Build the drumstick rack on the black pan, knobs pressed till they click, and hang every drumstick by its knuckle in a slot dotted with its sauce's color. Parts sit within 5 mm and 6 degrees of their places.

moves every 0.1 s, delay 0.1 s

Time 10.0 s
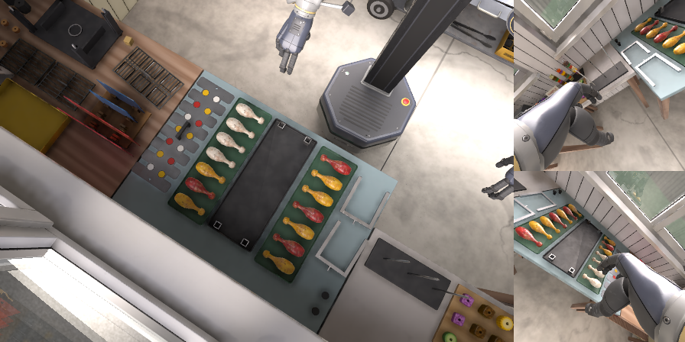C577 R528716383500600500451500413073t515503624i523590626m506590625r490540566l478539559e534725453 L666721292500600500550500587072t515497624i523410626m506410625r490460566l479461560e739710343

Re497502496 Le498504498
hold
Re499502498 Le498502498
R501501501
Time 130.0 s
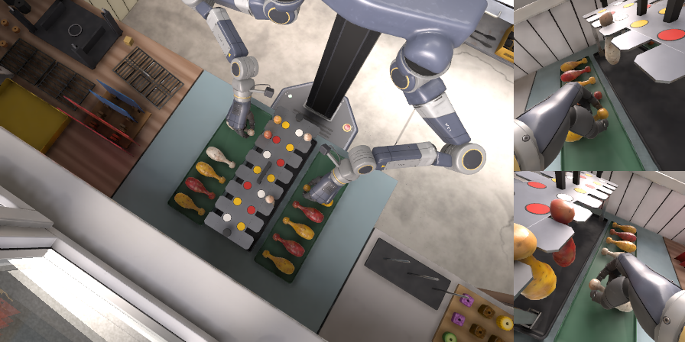C577 R493768346529594482446500416009t515530624i516563626m506544567r490540559l479539554e452719447 L544769294471594519554500584009t515470624i516436625m506456568r490460559l479461554e653726309

R494448501497500495500e499466511 L505450500503500505500e509478498
R493453490496499493500m500501499r500501499l500501499e498476502 L502454509504500507500m500499498r500499499l500499499e507482500
R491459477494499491500e496487490 L499459519505499508500
R493471465493499490500e492499479 L495470530506499509500
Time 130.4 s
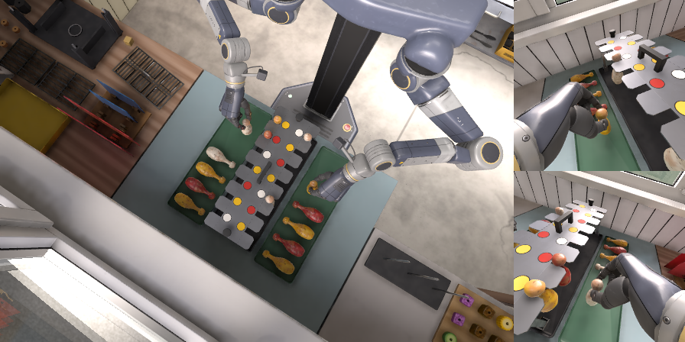C577 R490747343537590476447500415009t515530624i516563626m506544565r490541558l479541552e450707448 L545748296463590523553500585009t515470624i515436625m506456565r490459558l478460552e656719309

R498483460494500490500e491506467 L493482536506500509500
R504493467496500493500e492507470 L494490530505500507500
R507498478497500497500 L496493521504500505500
R505499490 L498496512502500503500t502493499r499499499
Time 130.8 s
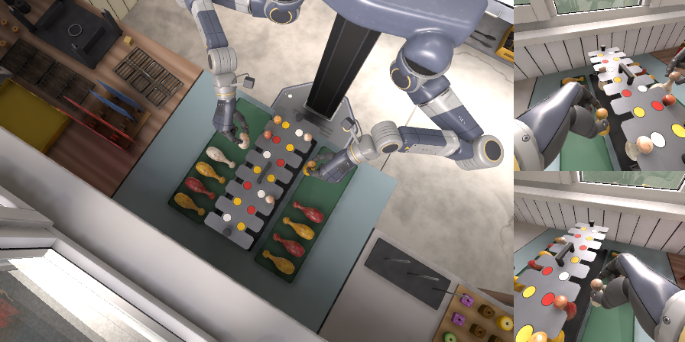C577 R490740326548582470447500415009t515530624i516563626m506545564r490541557l478541552e447710436 L542740310452582530553499585009t515470624i515436625m506455564r490459558l478459552e656722310

hold
hold
R501500502500500499500
R501500501
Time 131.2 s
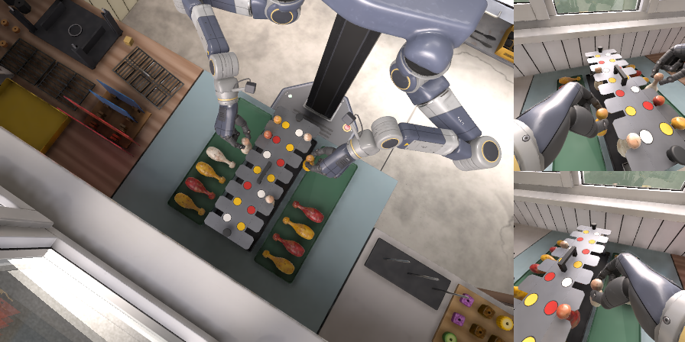C577 R490740326548582470447500415009t515530624i516563626m506545564r490541557l478541552e447710435 L542740311451582530553500585009t515470624i515436625m506455564r490458557l478459552e656722310

Rt502507499r499501500 L501499501
R502499500 L500499502
R507500498 L496500505
R512502496 L491501509
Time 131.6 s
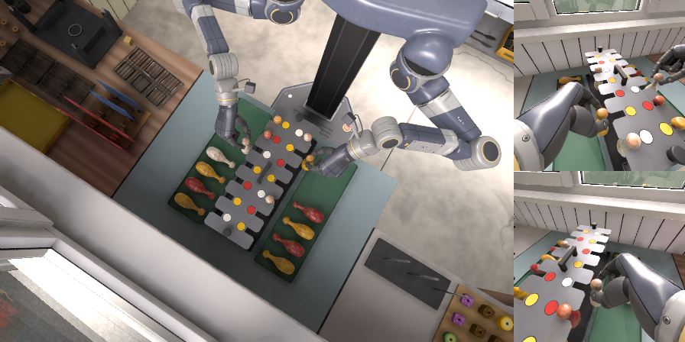C577 R491740325549582470447500415009t515530625i516563626m506545564r490542557l478541552e447710434 L541740311451582530552500585009t515470624i515436625m506455564r490458557l478459552e655722309

R516503493500500501500 L487502511
R518502492 L485502511
R516502492 L487501510
R513501493e499498483 L490501509
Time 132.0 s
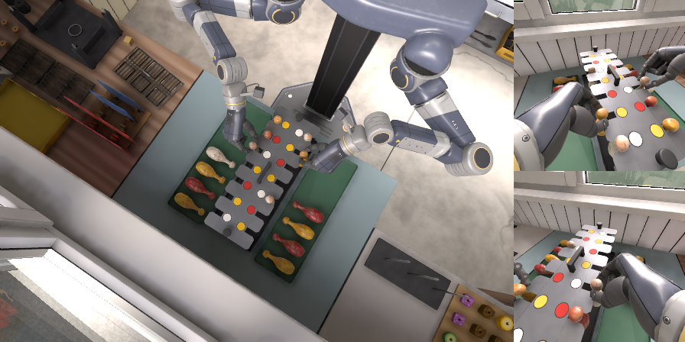C577 R498741322548582470447500415009t516530625i516563626m506545564r490542557l478541552e446711426 L535741316451582531553499585009t515470624i515436625m506455564r490458557l478459552e647723304

R507500497 L494500506
hold
hold
R501499501
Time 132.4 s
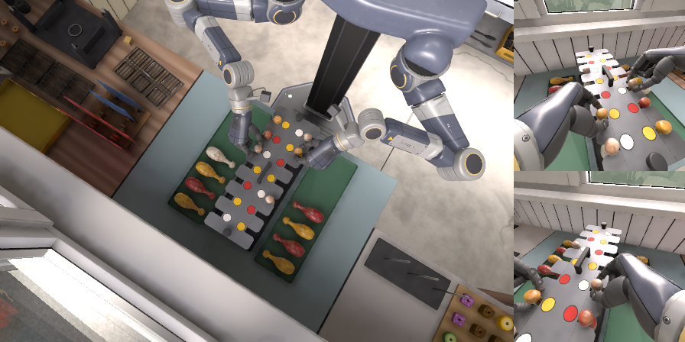C577 R500742320548582470447500415009t516530625i516563626m506545564r490542557l478541552e446710424 L533741317451582531553500585009t516470624i515436625m506455564r490458557l478459552e644723302

Rt501506498i501494498 Lt501494499i501505499
R501500501t500502500i500498500 L501500500t500498500i500502500
R501501501t500499500i500501500 L501501500t500501500i500499500
Rt500498500i500502500 L500500501t500502500i500498500
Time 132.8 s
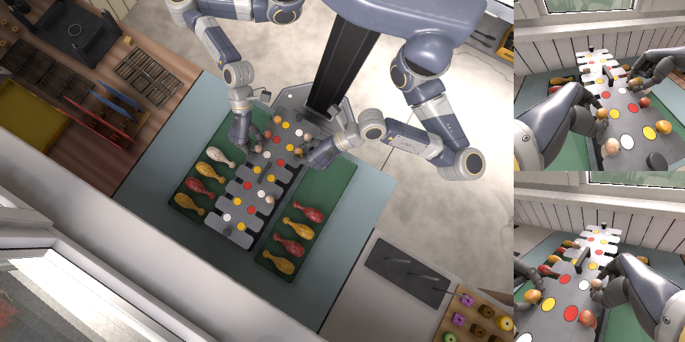C577 R500742320548582470447500415010t516529625i515563626m506545564r490542557l478541552e446710424 L533742317451582531553500585010t515471625i515436626m506455564r490458557l478459552e645723303

R500498501t500496500i500503500 L501498501t500503500i500497500
R499490502t500495500i500504500 L502491500t500504500i500496500e502491498
R495483504t500489500i500512500m500500502r500498503l500499503 L505484497499500500500t500511500i500490500m500499503r500501504l500501503
R483482507501500502500m500497505r501497504 L511482487498500498500m500500506
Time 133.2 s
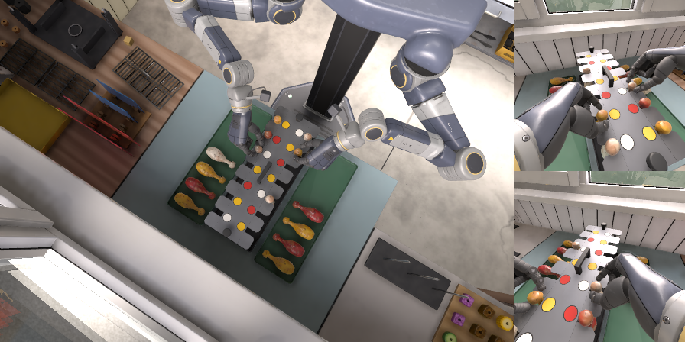C577 R500739321548582470447500415017t516525625i515568626m506545564r490542558l478541552e445708425 L534739317451582530553500585016t515475625i515431625m506455564r490458557l478459552e645720302

R470487510503500504500m500498508r500499506 L516486475498500496500m500500506
R462501509504500507500i500502500m500500507l500500502e502490518 L518496466497501495500m500501505r500500502l501502503
R461516505505500508500r500501503e501498514 L517507461496501494500m500501504r500500502
R469530498505500508500m500501502r500500502l500500502e500505502 L510518462496500494500m500501503l501501503e505500504
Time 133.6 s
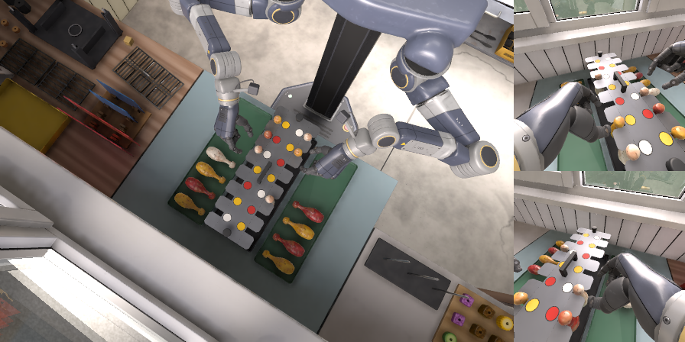C577 R486737324542587474447500415029t516517625i515577626m506543573r490540564l478540556e446705432 L541736304457586527553500585028t515483625i515424625m506456571r490459562l478461556e653716306

R479540492504501507500r500500502e499510491 L502526464496500494500m500500502r500500502e498503499
R487544488504501507500l501500502e499513483 L495533469496500494500r500500502e490507495
R493546487504500506500e500516480 L490537475496499495500m500500501r500500502l500499501e485510493
R497545489503500505500e501518481 L487538478496499495500
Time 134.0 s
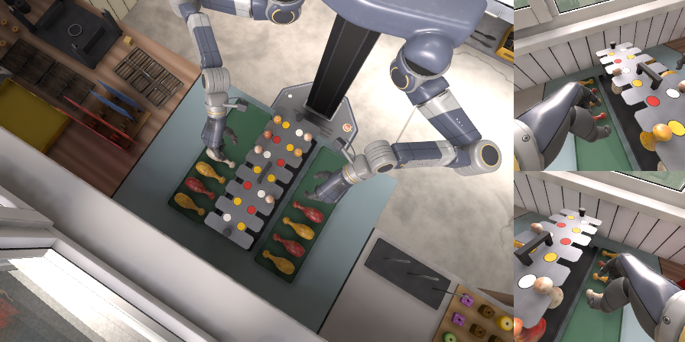C577 R476755320532593480447500415029t516516625i515577626m506544574r490540566l478540558e446710426 L541749289465591522553499585029t515484625i515424625m506456574r490459564l479462558e649719304

R499541493502500505500l500499501e502519485 L487539480497500495500r500501501l500499501
R501531497501501504500e502515490 L490539485497500496500r500501501
R502521499501501502500e502512493 L493536491497500497500
R502510500 L495528497498500497500
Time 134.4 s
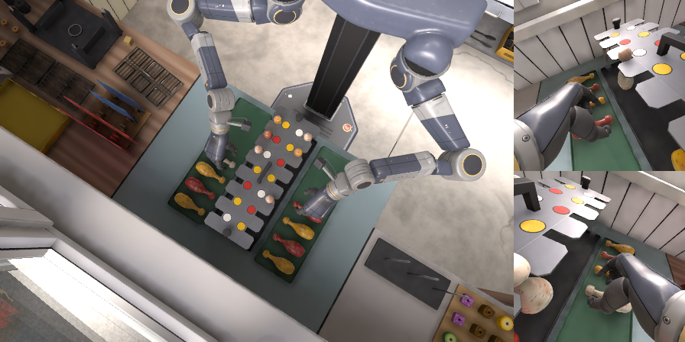C577 R476773317527595483447500415029t516516625i515577626m506544574r490540566l478539559e447717422 L535768280472594518553499585028t515484625i515424625m506456574r490460566l478461559e643725302

Rl501500501 L498519501
L499509502
L500502501499499500500
hold
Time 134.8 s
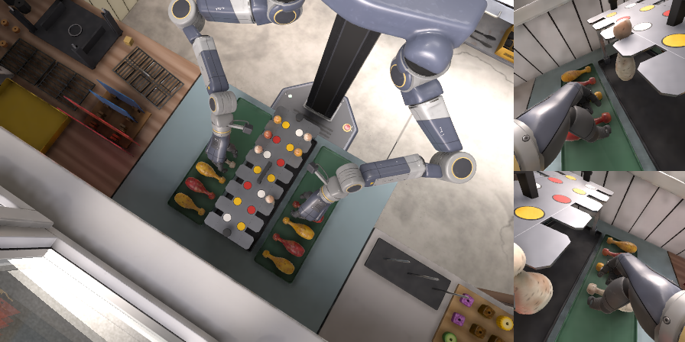C577 R476774317526595484446500416029t516516625i515577626m506544574r490540566l479539560e447718422 L535774280474595517553499585028t515484625i515424625m506456574r490460566l478461560e641728302

hold
hold
R500506500t500509500i500490500 L501506500500501500500t500491500i500508500
R500513500500501501500t500513500i500486500 L501513500t500487500i500512500
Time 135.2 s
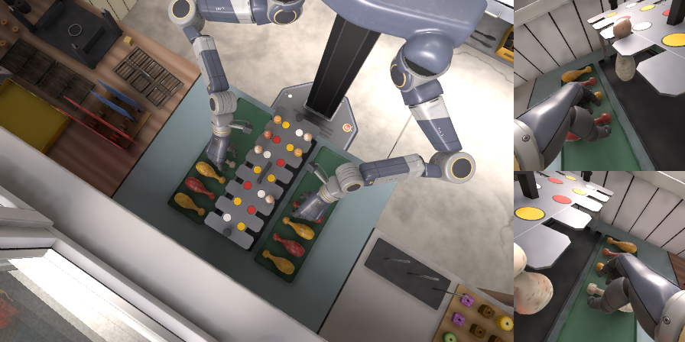C577 R476775317526595483446500416027t516518625i515575626m506544574r490540566l479539560e447718421 L535775280474595517553499585026t515482625i515425626m506456574r490460566l478461560e641728303

R500515501500502501500t499512500i500486500 L501514501499502500500t500487500i500512500
R500513501500502500500t499512499i500492499 L501512501t500488500i500511500
R501507501500502500500t500502499i500495499 L500507501t500496499i500505499m500500499
R501502501t501505498i501492497m500500499r500500498l500500498 L500502501t500494497i501507497m500500497r500500497l501500497
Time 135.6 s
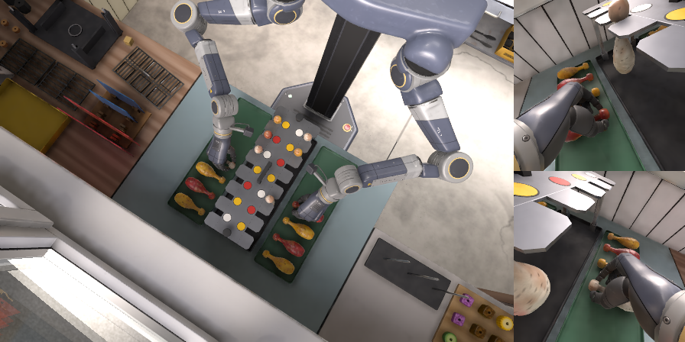C577 R476780317525595483444500417010t515529625i515564626m507544574r490540566l479539560e448723421 L535780280474595516555500584009t515471625i515436626m506456574r490460566l478461560e641731304

Rt501505498i501491497m500500497r500500497
Rt501507499l501500497 Lt500490498i501509498m500500497r500500497
Rt501507498m500500497r500500497 Lm500500497r500500497l501500498
R501498501i501493499m500500497r500500497l501500497 L501498501
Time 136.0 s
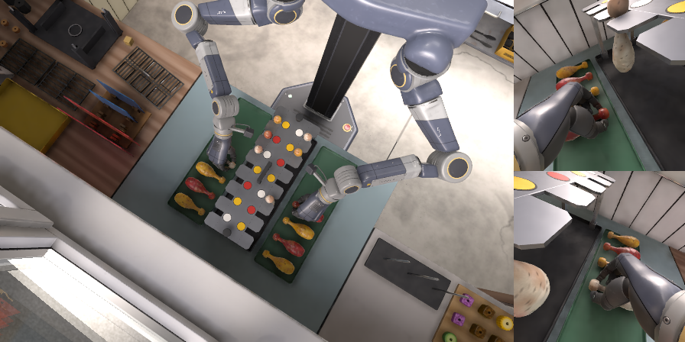C577 R476780317525595483444500417009t515528624i515562625m507544571r490540563l479539557e448723421 L535780280474595517555500584009t515470624i515437625m507456570r490460562l479461556e641731304

R500490501499499499500m500500497 L502491500501500501500m500500497r500500497l500500498e502493498
R498479502m500500497r500500497l500500498 L502480499501500502500e504488497
R496466503498500497500e495478506 L504466498501500503500t501491498m500500497r500499498l500499498e506483497
R496455504497500496500t501507499m500500497r500501498l500501498e495474509 L505456498502500504500e508480497
